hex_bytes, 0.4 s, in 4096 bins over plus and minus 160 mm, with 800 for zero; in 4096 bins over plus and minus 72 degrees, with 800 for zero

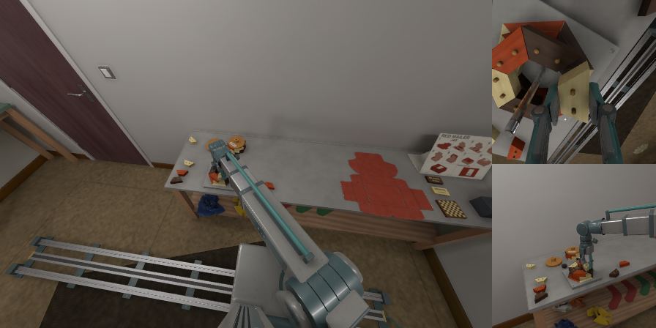R -134 800 524, 0 100 0, 38 0 -93, 32. Base. Camera 899, 0 80 60, 100 0 0

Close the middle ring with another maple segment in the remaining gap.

7FF7D68F5800800800FFF800800800
